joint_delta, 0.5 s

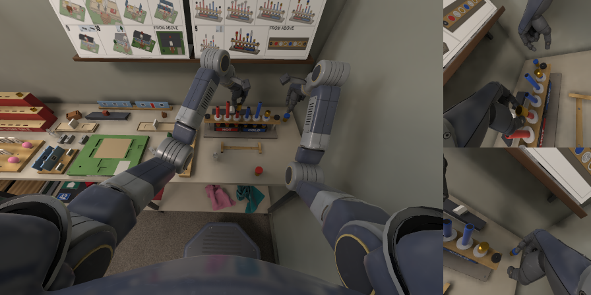R joints 10 49 -2 84 4 -96 -2, 615 -268 181, 0 1 -100, 100 -8 0, 19, tips 15 23 125, 15 70 125, 7 43 74, -10 40 66, -21 38 59. L joints -14 62 -13 60 24 -86 -15, 619 -56 182, -1 1 -100, -71 70 1, 9, tips 15 -30 124, 15 -63 125, 7 -45 63, -10 -43 56, -22 -42 51. Torso joints 561. Base. Camera 106 1 609, 56 2 -83, 3 -100 0

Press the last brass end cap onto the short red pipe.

R500500500500500500500501t500500500i500500500m500500500r500500500l500500500 L501487501490499526490491t502482494i503517494r500500500l501500500 B500500500
